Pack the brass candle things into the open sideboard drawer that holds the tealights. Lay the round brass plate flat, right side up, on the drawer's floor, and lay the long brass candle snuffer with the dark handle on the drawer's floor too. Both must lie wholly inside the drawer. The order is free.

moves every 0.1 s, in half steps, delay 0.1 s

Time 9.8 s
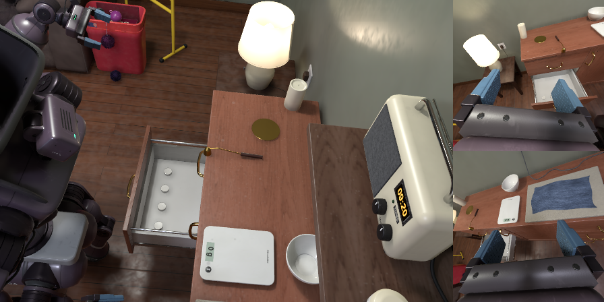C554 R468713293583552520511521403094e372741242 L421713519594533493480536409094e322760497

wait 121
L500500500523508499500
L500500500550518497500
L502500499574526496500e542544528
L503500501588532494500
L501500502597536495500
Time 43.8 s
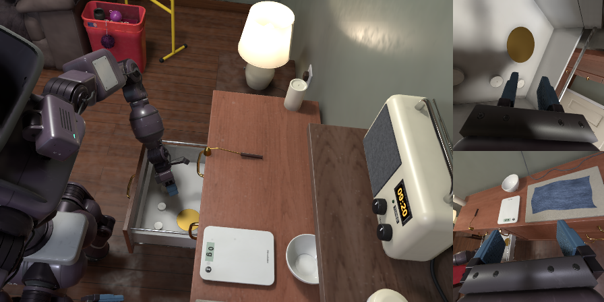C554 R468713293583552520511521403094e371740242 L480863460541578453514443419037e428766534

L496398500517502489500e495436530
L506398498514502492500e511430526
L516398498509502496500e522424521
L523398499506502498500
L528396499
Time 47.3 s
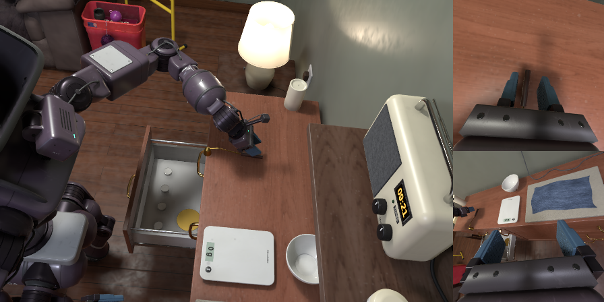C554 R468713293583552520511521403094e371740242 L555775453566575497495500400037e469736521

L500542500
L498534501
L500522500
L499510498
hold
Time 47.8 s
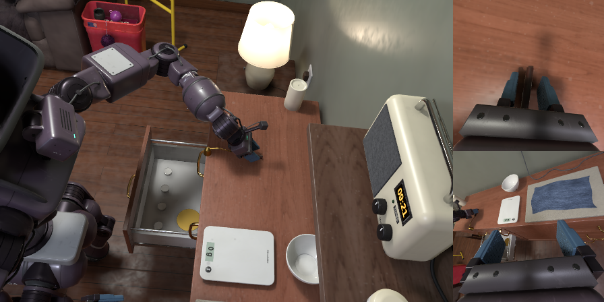C554 R468713293583552520511521403094e371740242 L555783453566575497495500400037e469739520

hold
L501500502500500500464
hold
L500500500
hold
hold
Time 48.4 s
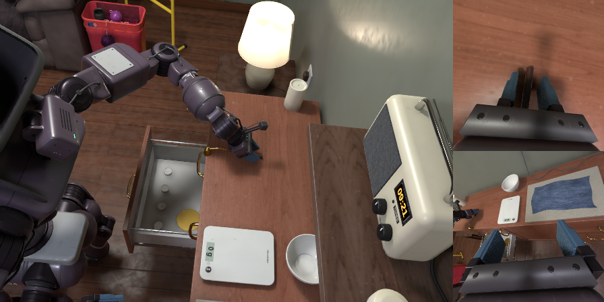C554 R468713293583552520511521403094e371740242 L555783453566575497495500400036e469739520

hold
hold
hold
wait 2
L496486502
L490470502
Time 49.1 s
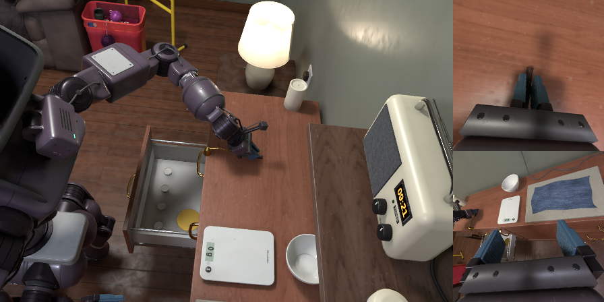C554 R468713293583552520511521403094e371740242 L555782454566575497495500400013e469739521

L474454504500506500500
L455450505500514500500
L431462511498524501500
L411480515499530503500
L398492515501536502500
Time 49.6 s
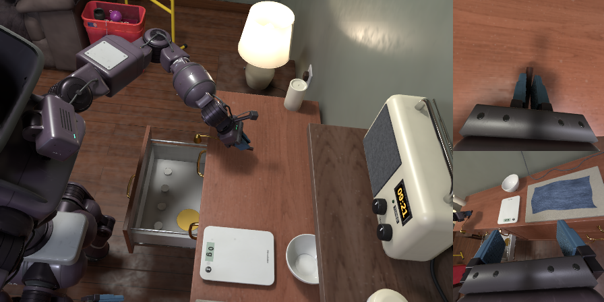C554 R468713293583552521511521403094e371740242 L542772455565575488482500402013e462730528

L394498515500538500500
L395504517498538501500
L399512517499538503500
L406522514499536503500
L415534513498534501500
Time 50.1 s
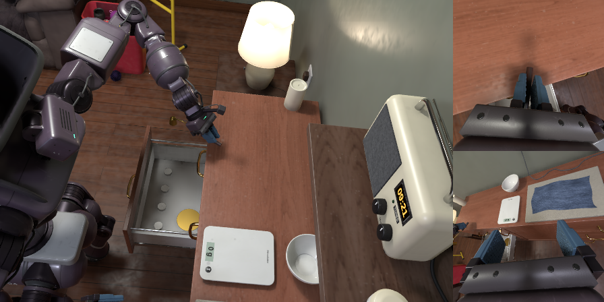C554 R468713293583552521511521403094e371740242 L512774460556575465447500415013e437708540

L425546513500532500500
L433556510500530500500
L443568508499528503500
L451580507501526502500
L459592506500524500500
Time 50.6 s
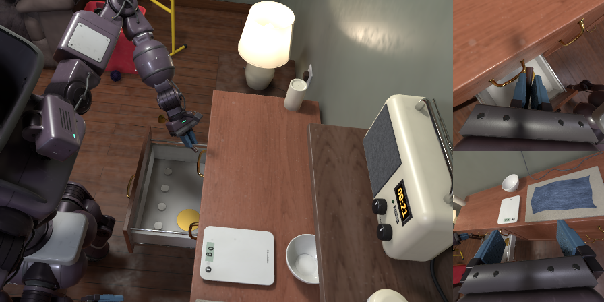C554 R468713293583552520511521403094e371740242 L497788463545575452427500431013e432703541

L465598504500522500500
L469602504500522500500
L469604504501520502500e526564496
L469606504501520502500e533560491
L471604503500522500500e534558488
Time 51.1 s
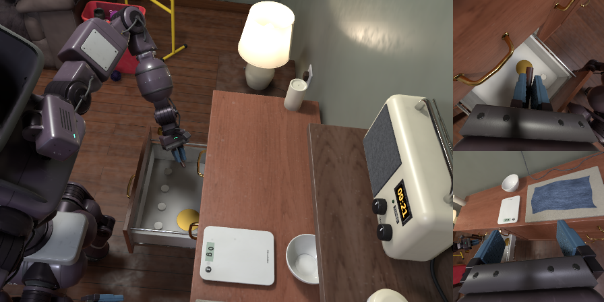C554 R468713293583552520511521403094e371740242 L487819464533575443414500450013e438722541

L471606503500522500500e534564484
L474604504500522500500e531566481
L476604505500522500500
L474616506503526501500
L483612505501526502500
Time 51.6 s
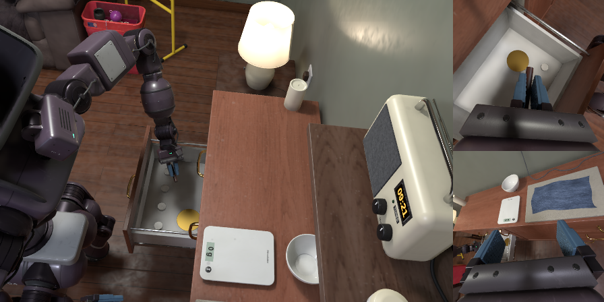C554 R467713293583552520510521403094e371740242 L481845465522575438406500467013e445737537

L494602507500524500500
L497602508502526499500
L499604507502528499500
L507604506502528499500
L511602506502528499500e534580430
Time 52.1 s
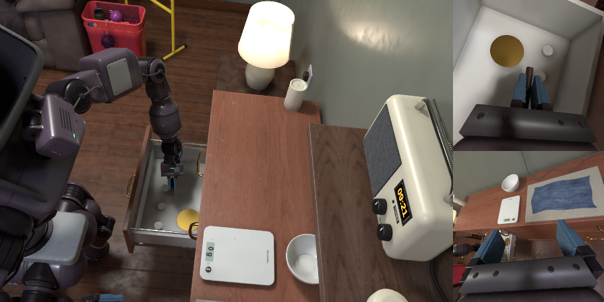C554 R468713293583552520510521403094e371740242 L480877467504575434400500495013e455763522

L516592508502526499500
L518580508503524501500
L511556506503518501500
L508534503502510499500
hold
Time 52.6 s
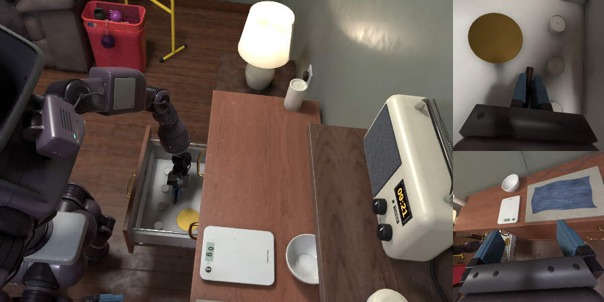C554 R468713293583552520511521403094e371740242 L483895468491575435401500513013e459778507

L503504501
L501500502500500500500
hold
hold
L500504500
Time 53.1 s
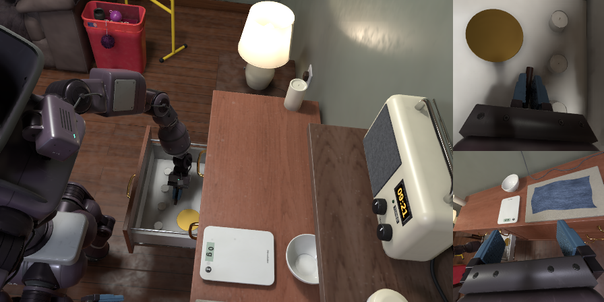C554 R468713293583552520511521403094e371740242 L484896469491576435401500514013e459780505

L500508500
L499512498
L502512499
L503510501
L500510500
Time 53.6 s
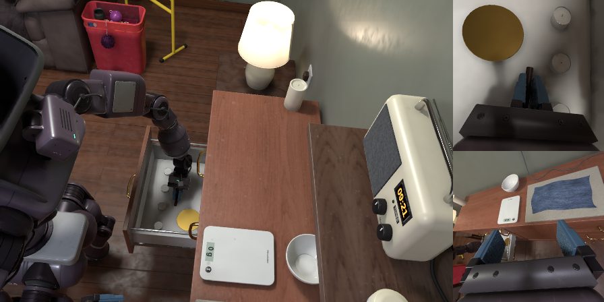C554 R468713293583552520511521403094e371740242 L484899469491576435401500514013e458782503

L500500500
hold
hold
hold
hold
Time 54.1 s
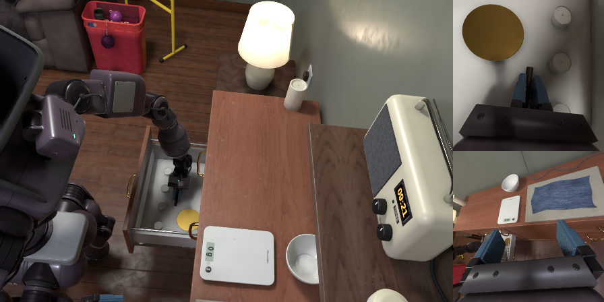C554 R468713293583552520511521403094e371740242 L484898469491576435401500514013e458783503

hold
L500500500500500500518
L500498500
hold
hold
hold
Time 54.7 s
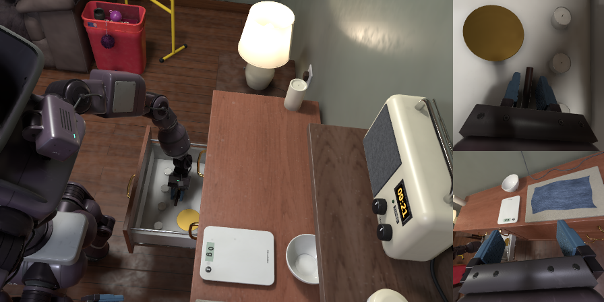C554 R468713293583552520511521403094e371740242 L484898469491576435401500514031e458782503

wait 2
L497484499
L497464499
L496436500
L489412494
L483398490
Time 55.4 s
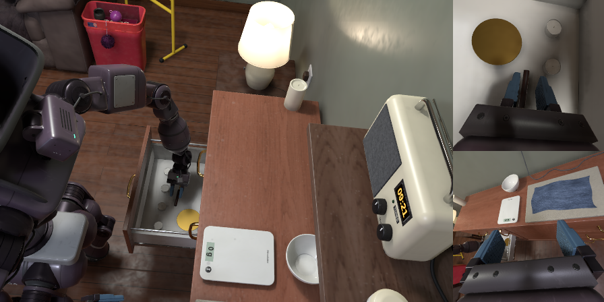C554 R468713293583552520511521403094e371740242 L482885468491576435401500514031e461769513

L480394487e512402551
L480392489e511402543
L483392490e504402537
L486394493e499406530
L491402493e497414525
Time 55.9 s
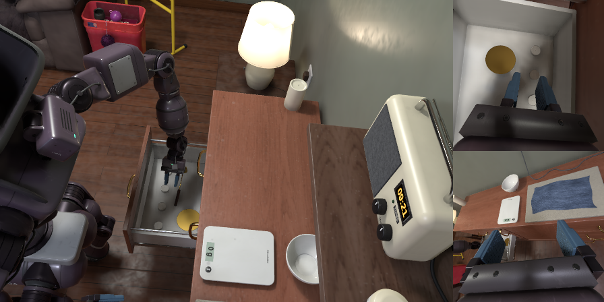C554 R468713293583552520511521403094e371740242 L477856465491576435401500514031e462742525

L493428494e496436517
L497456497e497460508
L500478500e499480503
hold
hold
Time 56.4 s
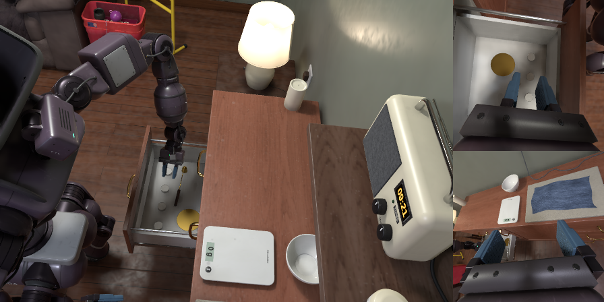C554 R467713293583552520511521403094e371740242 L476844464491576435401500514031e462732527

L499500498
hold
L500500500
hold
hold
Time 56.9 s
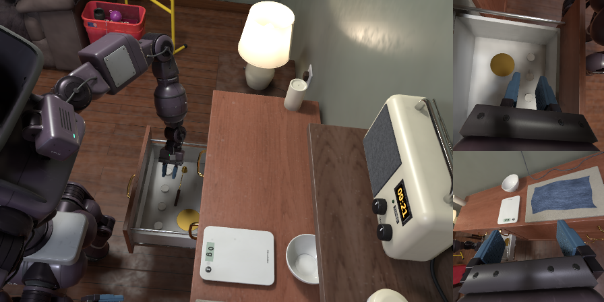C554 R468713293583552520511521403094e371740242 L476844464491576435401500514031e462732527

hold
hold
hold
hold
hold
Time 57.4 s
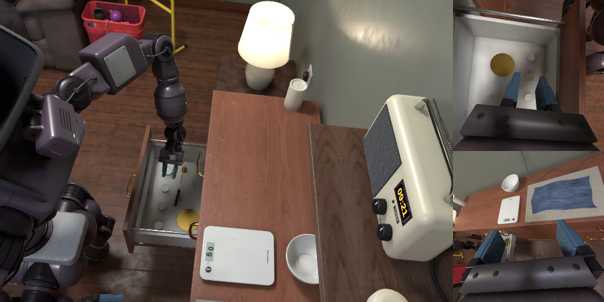C554 R468713293583552520511521403094e371740242 L476844464491575435401500514031e462732527

hold
hold
hold
hold
hold
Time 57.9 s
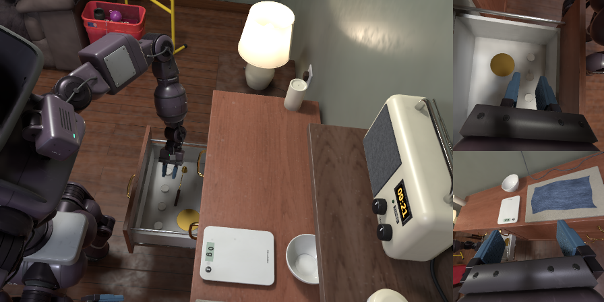C554 R468713293583552520511521403094e371740242 L476844464491575435401500514031e462732527

done
